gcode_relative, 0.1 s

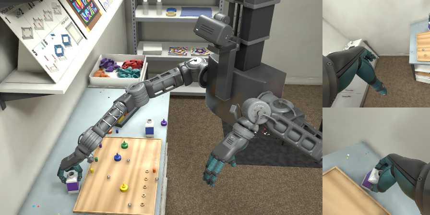R 765 -222 66, 1 0 -100, 88 -47 1, 41, tips 15 18 124, 24 74 125, 7 74 125, -10 41 58. L 451 339 378, 1 0 -100, -100 0 -1, 96, tips 15 12 123, 21 -106 124, 4 -106 125, -13 -107 122. Base. Camera 1042 849 1103, -49 -69 -54, -81 58 0

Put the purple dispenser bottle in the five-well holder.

T1 G91 G1 X0.0 Y0.0 Z6.5 A0.0 B0.0 C0.0 S25.9
T1 M100 (thumb) -0.3 1.1 0.1
T1 M100 (ring) 0.0 0.9 -1.4
